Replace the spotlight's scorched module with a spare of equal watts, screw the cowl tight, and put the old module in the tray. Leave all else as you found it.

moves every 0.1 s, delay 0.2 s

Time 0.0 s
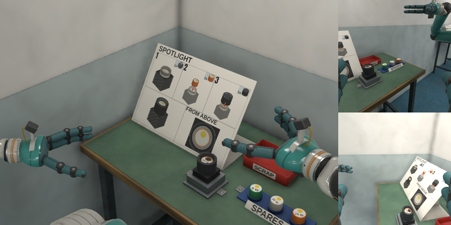C534 R546635435443508582581492558126t500425646i512574647m488574647e635677373 L445665454599507507507504400126t500575645i512426647m488426647e391721406

hold
B503501506
B509505521
B517509538
B521512548
B520512546
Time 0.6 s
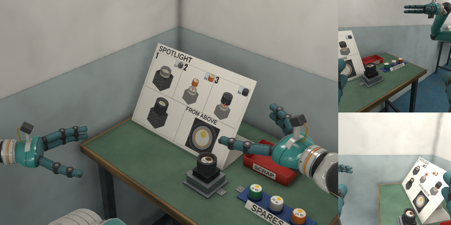C534 R541635441438508578578492562126t500425646i512574647m488574647e634677385 L439665455599507513513505401126t500575645i512426647m488426647e388721403

B514508533
hold
hold
R501499499500500500500t500501500i500499500m500499500 B500500500
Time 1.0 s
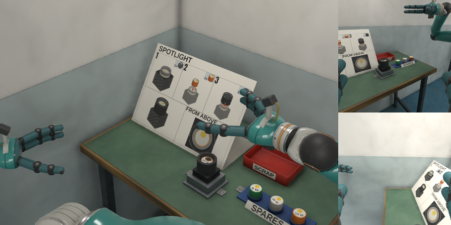C534 R530635454431508572571492570126t500425646i512574647m488574647e629677405 L428666457597507523523504403126t500575645i512426647m488426647e383721399

R499501509496500500500t500509500i500491500m500491500
R498504521491501501500t500512500i500488500m500488500
R498509527485502502500t500511500i500489500m500489500
R498515529481503503500t500508499i500490499m500490499
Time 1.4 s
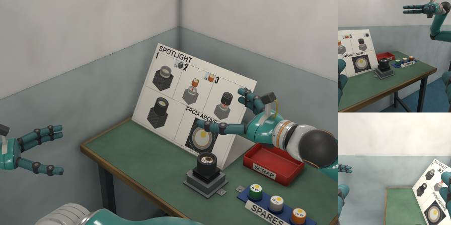C534 R530636457431512571572497570116t500433646i512566647m488566647e628676408 L429665456597507523523504403126t500575645i512426647m488426647e383721399

R497522531477504504500t500507500i500491500m500491500
R497526531475506504500t500506500i500496500m500496500
R498529529473508505500t500503500
R498531526473510506500t500503501i500494500m500494500
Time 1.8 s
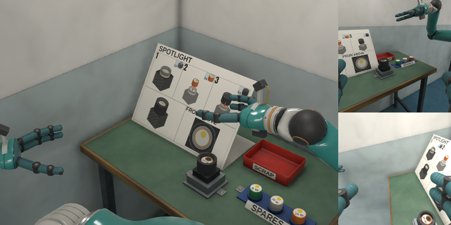C534 R529645470434532568575523562096t500442646i512555647m488555647e622674414 L429665456597507523523504403126t500575645i512426647m488426647e383721399

R498533524472511505500t500499500i500498500m500498500
R498534523471513502500t500501500i500499500m500499500
R497533522468515497500t500513500i500492500m500492500
R496533521466516492500t500502500i500501500m500501500
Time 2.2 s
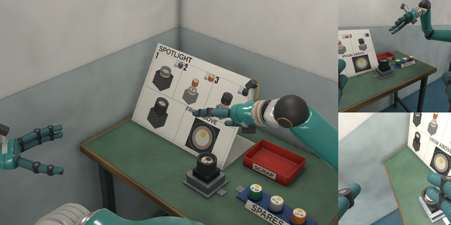C534 R528660481442555560581548533092t500444646i512553647m488553647e616673421 L429665456597507523523504403126t500575645i512426647m488426647e383721399

R496533519465518488500t500505500i500496500m500496500
R497534518466519486500t500495499i500504500m500504500
R497535517469519483500
R496537516471518481500
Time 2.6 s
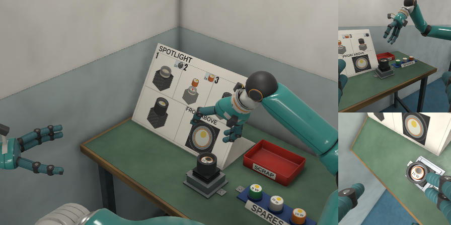C534 R527675488466588534591540487084t500449646i512550647m488550647e600663433 L429665456597507523523504403126t500575645i512426647m488426647e383721399

R496536514476516482500e448479517
R497533512482514485500e458481509
R500526508490508490500e473489505
R500520504496503495500e488498502
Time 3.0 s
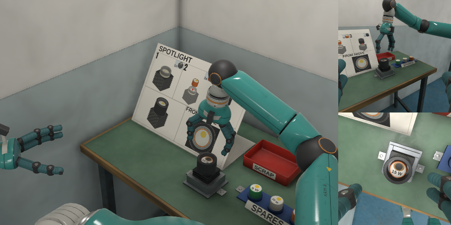C534 R527691494496600504589506456090t500446645i512553647m488553647e578654440 L429665456597507523523504403126t500575645i512426647m488426647e383721399

R501511502
hold
R500501500
hold
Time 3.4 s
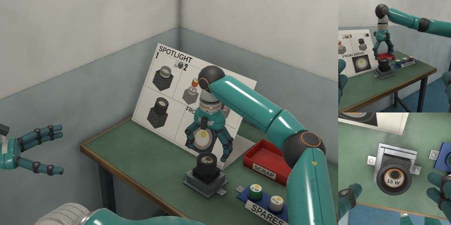C534 R527696495500600500588500453090t500446645i512553647m488553647e575654440 L429665456597507523523504403126t500575645i512426647m488426647e383721399

Rt500507500i500497500m500497500
R499505500500499500500t500515500i500489500m500489500
R498511500
R499516500500499500500t500508500i500489500m500489500
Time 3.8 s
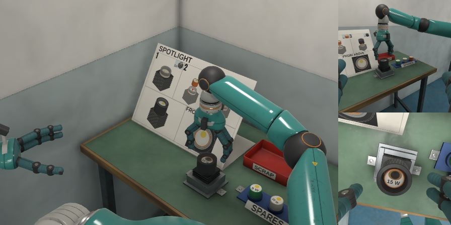C534 R527697495500600500589500454081t500452646i512550647m488550647e575655440 L429665456597507523523504403126t500575645i512426647m488426647e383721399

R500518500500499500500i500489500m500489500
R500515500t500502500i500488500m500488500
R500511500t500507500i500489500m500489500
R500506500t500510500i500494500m500494500
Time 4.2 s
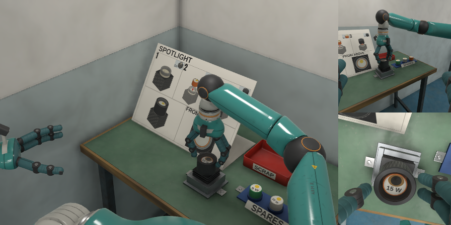C534 R526704495500600500589500455059t500460646i512536647m488536647e576659441 L429665456597507523523504403126t500575645i512426647m488426647e383721399

Rt500505499i500496499m500496499
Rt500514497i500488497m500488497
Rt500524493i500479494m500480494
Rt500526492i500478494m500478494
R499500500500498501500t500529491i500476493m500476493
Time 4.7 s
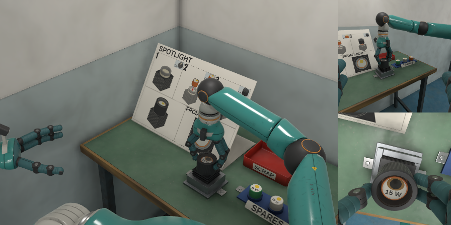C534 R527705494500600500589500455051t500465645i512532646m488532646e576660441 L429665456597507523523504403126t500575645i512426647m488426647e383721399

R499500500500494500500
R500500500500487500500
R499500500500478500500
R499500500500469500500
R499500500501458500500
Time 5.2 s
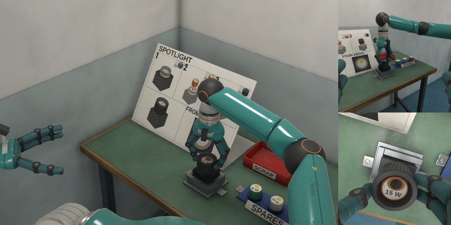C534 R527705494500600500594500467050t500465645i512532646m488532646e577660441 L429665456597507523523504403126t500575645i512426647m488426647e383721399

R499500500501448500500e500498501
R499500500500444500500
R499500500500444500500
R499500499500444500500
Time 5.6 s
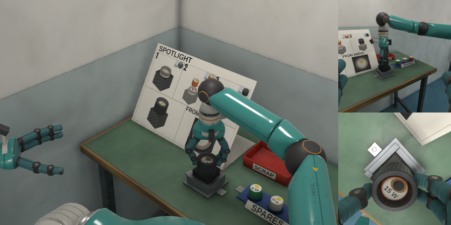C534 R527705494500600500595500531050t500465645i512532646m488532646e577660441 L429665456597507523523504403126t500575645i512426647m488426647e383721399

R499500499500443499500e501498499
R499500499500444499500
R500500499500444500500
R500500499500445500500
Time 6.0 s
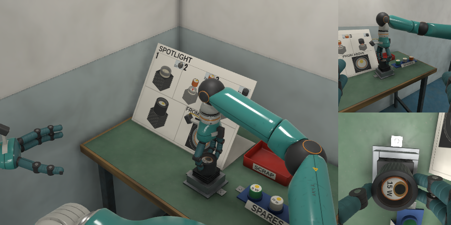C534 R527705494500600500541500591050t500465645i512532646m488532646e577660441 L429665456597507523523504403126t500575645i512426647m488426647e383721399

R500500500500444499500
R500500500500444499500e500497499
R500500500500444500500
R500500500500444500500
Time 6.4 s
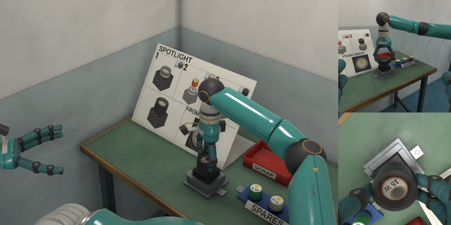C534 R527705494500600500461500592050t500465645i512532646m488532646e577660441 L429665456597507523523504403126t500575645i512426647m488426647e383721399

R500500500500444500500
R500500500501444499500
R500500500501445499500e500497500
R501500500500444500500
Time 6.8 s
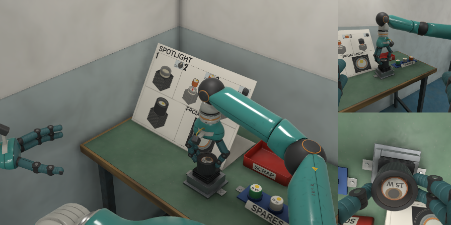C534 R527705495500600500406500533050t500465645i512532646m488532646e577660441 L429665456597507523523504403126t500575645i512426647m488426647e383721399

R501500500500445500500
R500500500500445500500
R500500500501444499500
R500500500501445499500e499497501
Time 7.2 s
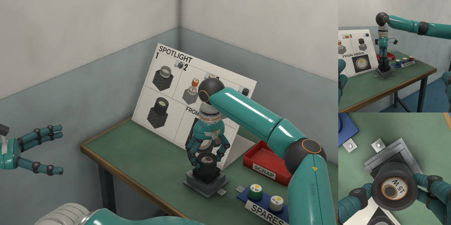C534 R527705495500600500412500453050t500465645i512532646m488532646e577660441 L429665456597507523523504403126t500575645i512426647m488426647e383721399

R500500501500445500500
R500500501500444500500
R500500500501444500500
R500500500501445499500e499498501
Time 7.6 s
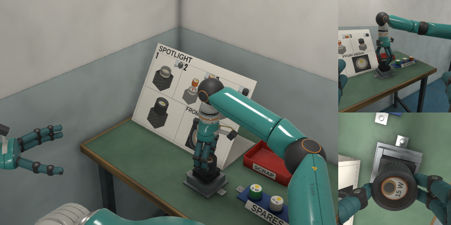C534 R527705495500600500476500403050t500465645i512532646m488532646e576660441 L429665456597507523523504403126t500575645i512426647m488426647e383721399

R500500501501448499500
R499500501500467500500
R500500501500488500500
hold
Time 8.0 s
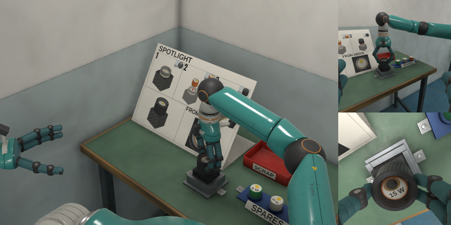C534 R527705495500600500549500413050t500465645i512532646m488532646e576660441 L429665456597507523523504403126t500575645i512426647m488426647e383721399

hold
Rt500514497i500488498m500488498
Rt500500499i500499500m500499500
R500500500500502501500t500499500i500501500m500501500
R500500500500506501500t500497500i500502500m500502500
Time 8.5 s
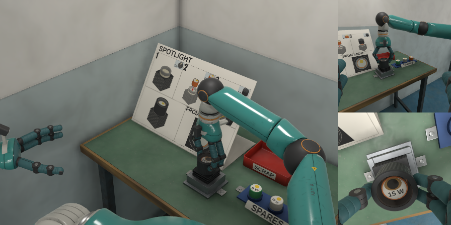C534 R527705495500600500553500415052t500464645i512533647m488533647e576660441 L429665456597507523523504403126t500575645i512426647m488426647e383721399

R500500501500525500500t500497500i500503500m500503500
R500500501500545500500t500497500i500504500m500503500e501498499
R500500500500555500500t500498500m500503500
R500500500500557500500
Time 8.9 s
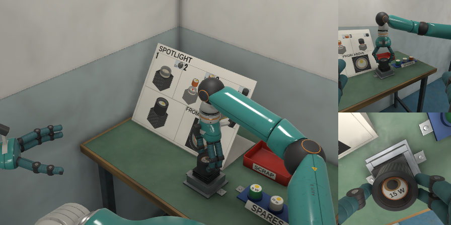C534 R527705495500600500520500402058t500461645i512536647m488536647e576660441 L429665456597507523523504403126t500575645i512426647m488426647e383721399

R500500499500556501500i500502500m500502500
R501500499500557501500e502499500
R501500500500557500500
R500500500500557500500t500500501
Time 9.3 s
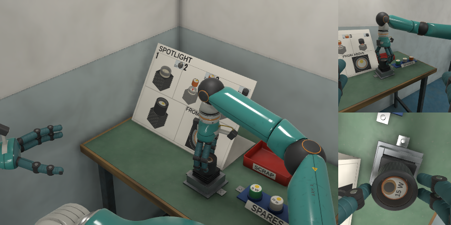C534 R527705495500600500440500420061t500460645i512538647m488538647e577660441 L429665456597507523523504403126t500575645i512426647m488426647e383721399

R499501499499556501500
R500500499500556501500e501498500
R500500500500556500500
R500499500500557501500
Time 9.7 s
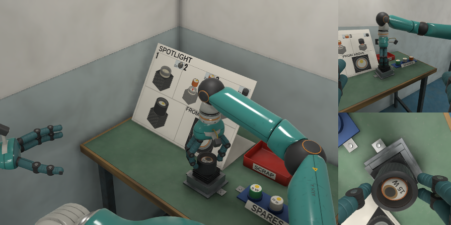C534 R527705494500600500400500491062t500460646i512539647m488538647e577660441 L429665456597507523523504403126t500575645i512426647m488426647e383721399

R500500499500556501500
R501500500500557501500e500498501
R500500500499557501500
R499500500499556501500
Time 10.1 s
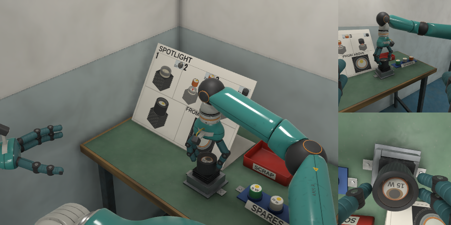C534 R527705494500600501427499569062t500460646i512539647m488538647e577660441 L429665456597507523523504403126t500575645i512426647m488426647e383721399

R499501499500556500500
R500500500500556500500e500498500
R500500500500556501500
R500499500500557501500
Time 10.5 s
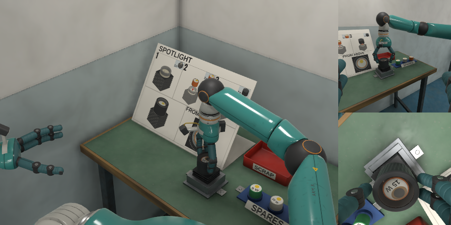C534 R527705494500600500502500600062t500460646i512539647m488538647e577660441 L429665456597507523523504403126t500575645i512426647m488426647e383721399

R499500500500557500500e499499500
R499500501499553500500
R500500500500533500500
R500500500500512500500
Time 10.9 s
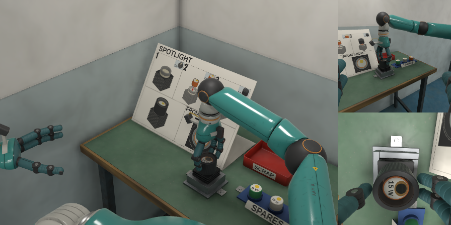C534 R526705494500600500575500566062t500460646i512539647m488538647e576660441 L429665456597507523523504403126t500575645i512426647m488426647e383721399

hold
hold
R500500500500499500500t500504500i500496500m500496500
R500500500500498500500t500505500i500495500m500495500
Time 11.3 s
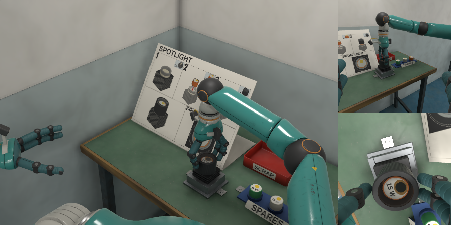C534 R526705494500600500582500557062t500460646i512539647m488538647e576660441 L429665456597507523523504403126t500575645i512426647m488426647e383721399

Rt500505500i500495500m500495500
R500500500500499500500t500505500i500495500m500499500
Rt500505499i500497500m500497500
R500500500500498500500t500516496i500489498m500488498
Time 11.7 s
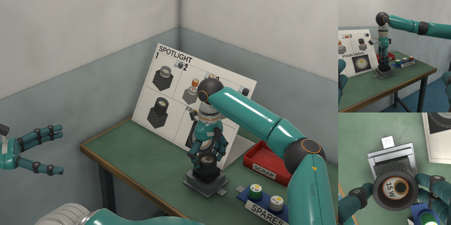C534 R526705494500600500581500559054t500464646i512535647m488536647e576660441 L429665456597507523523504403126t500575645i512426647m488426647e383721399

R500500500500497500500t500526492i500480495m500479495
R500500500500493500500t500529490i500477494m500477494
R500500500500475500500t500529490i500477494m500476494
R500499499500456500500
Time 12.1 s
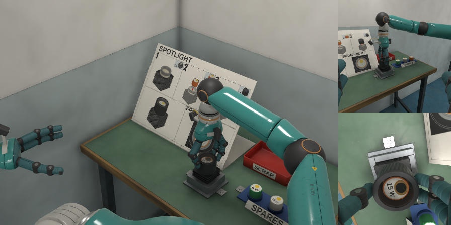C534 R526705494500600500577500563051t500466645i512534646m488534646e576660441 L429665456597507523523504403126t500575645i512426647m488426647e383721399

R501499500500446500500e502497499
R501499500500444500500
R501499500500444500500
R500500500500444500500
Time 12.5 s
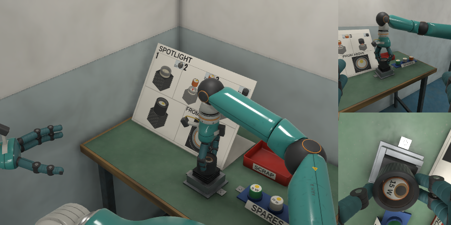C534 R527705494500600500515500599051t500467645i512534646m488534646e577659441 L429665456597507523523504403126t500575645i512426647m488426647e383721399

R500499500501443500500
R500499500501443499500e500497500
R500499501500444499500
R500499501500445499500
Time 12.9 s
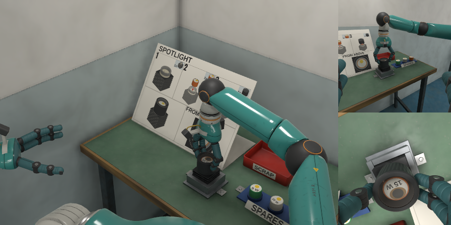C534 R527705494500600500436500577051t500467645i512534646m488534646e577660441 L429665456597507523523504403126t500575645i512426647m488426647e383721399

R500500501500444500500
R500500500500444500500e499498501
R499499500500444500500
R499499500501443499500
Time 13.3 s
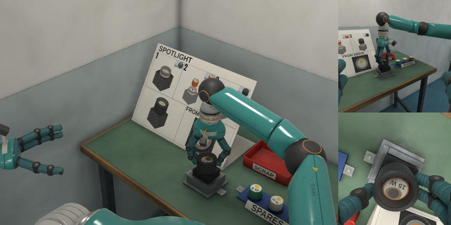C534 R527705494500600500400500505051t500467645i512534646m488534646e577660441 L429665456597507523523504403126t500575645i512426647m488426647e383721399

R499500500501443499500
R499500500500444500500
R499500501500445500500e499497500
R499500500500444499500
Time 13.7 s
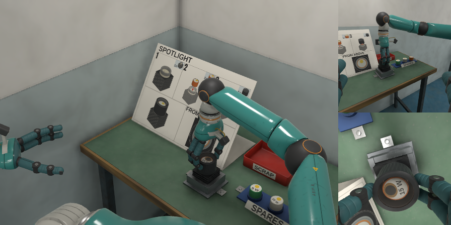C534 R527705495500600500430500429051t500467645i512534646m488534646e577660441 L429665456597507523523504403126t500575645i512426647m488426647e383721399

R499499500501443499500
R499499500500444500500
R500500500500444500500
R500500500501448499500e502498499
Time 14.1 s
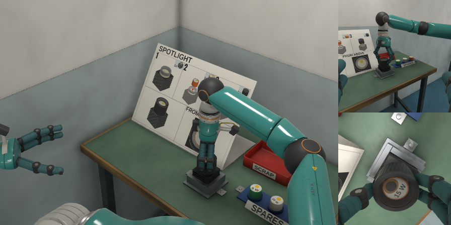C534 R527705495500600500506500400051t500467645i512534646m488534646e576660441 L429665456597507523523504403126t500575645i512426647m488426647e383721399

R499500499501467500500
R500500500500487500500
R500500500
hold
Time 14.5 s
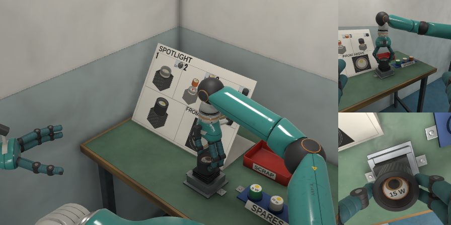C534 R527705495500600500553500415051t500467645i512534646m488534646e576659441 L429665456597507523523504403126t500575645i512426647m488426647e383721399

Rt500522494i500482496m500482496
R500500500501501500500t500508498i500494499m500494499
Rt500499500i500501500m500501500
R500500500500502500500t500498500i500502500m500502500
R500500500500506500500t500497500i500503500m500503500
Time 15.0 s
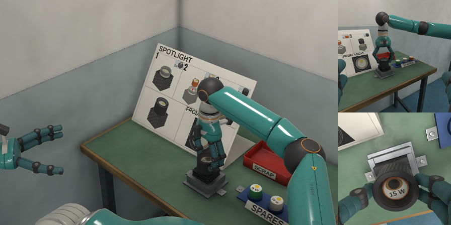C534 R527705495500600500553500415053t500465645i512534646m488535646e576659441 L429665456597507523523504403126t500575645i512426647m488426647e383721399

R500500500500525501500t500497500i500504500m500504500
R500500500500545501500
R501500500500554500500t500498500i500502500m500501500e500499500
R500500500500556500500
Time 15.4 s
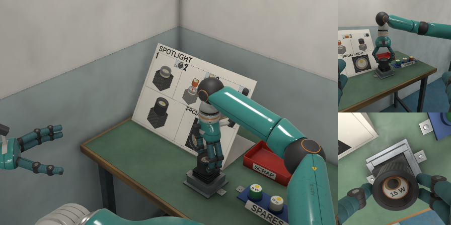C534 R527705495500600500520500402060t500462645i512538646m488539646e576660441 L429665456597507523523504403126t500575645i512426647m488426647e383721399

R501499500500557501500t500499500
R501500499500557501500e502499500
R501500500500557500500
R500500500499556500500
